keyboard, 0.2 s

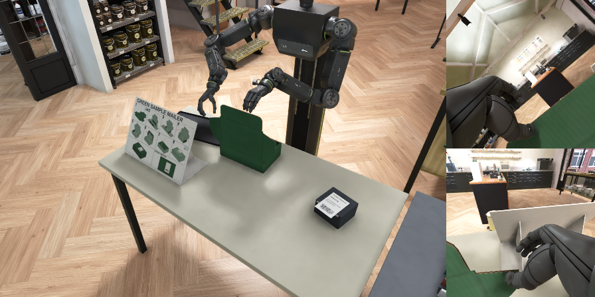R -102 788 1274, 22 77 -60, -94 0 -34, 35, tips 13 15 104, 18 63 105, 4 63 105, -11 64 102, -23 66 91. L 73 698 1142, -38 77 -51, 46 64 61, 35, tips 12 -15 104, 18 -63 105, 3 -63 105, -11 -64 102, -23 -66 92. Base. Camera 1023, -3 62 78, 100 5 0

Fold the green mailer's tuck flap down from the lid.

R> x1 L> f5 w1 x6 thumb 0 -6 -1 index 0 5 0 middle 0 5 0 ring 0 5 0 little 0 5 0
